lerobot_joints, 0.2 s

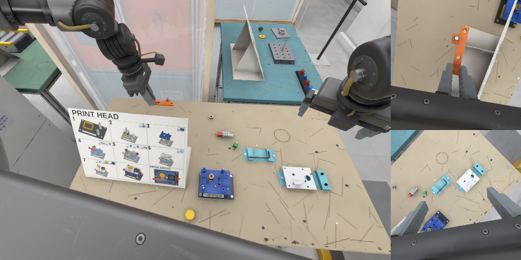R joints 139 19 -118 139 -71 10 43, 431 -219 1260, 35 -23 -91, -38 -92 8, 110. L joints 110 46 -113 112 -65 12 -102, 502 274 1137, 5 -21 -98, -98 -20 0, 13. Torso joints 890. Base. Head 14 55. Camera 120 18 1575, 55 14 -82, 25 -97 0
{"right_j1.pos": 138.9, "right_j2.pos": 18.9, "right_j3.pos": -117.8, "right_j4.pos": 139.1, "right_j5.pos": -70.8, "right_j6.pos": 10.1, "right_j7.pos": 42.6, "right_grip.pos": 100, "left_j1.pos": 109.9, "left_j2.pos": 46.4, "left_j3.pos": -112.9, "left_j4.pos": 112.1, "left_j5.pos": -64.8, "left_j6.pos": 12.2, "left_j7.pos": -102.3, "left_grip.pos": 12, "t1.pos": 890.3, "forward.pos": 0.0, "left.pos": 0.0, "turn_left.pos": 0.0, "pan.pos": 14.4, "tilt.pos": 55.1}

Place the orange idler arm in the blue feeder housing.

{"right_j1.pos": 138.9, "right_j2.pos": 19.0, "right_j3.pos": -117.8, "right_j4.pos": 139.1, "right_j5.pos": -70.8, "right_j6.pos": 10.0, "right_j7.pos": 42.6, "right_grip.pos": 100, "left_j1.pos": 112.9, "left_j2.pos": 41.6, "left_j3.pos": -108.4, "left_j4.pos": 119.7, "left_j5.pos": -66.7, "left_j6.pos": 13.8, "left_j7.pos": -89.2, "left_grip.pos": 0, "t1.pos": 890.3, "forward.pos": 0.0, "left.pos": 0.0, "turn_left.pos": 0.0, "pan.pos": 14.4, "tilt.pos": 55.1}
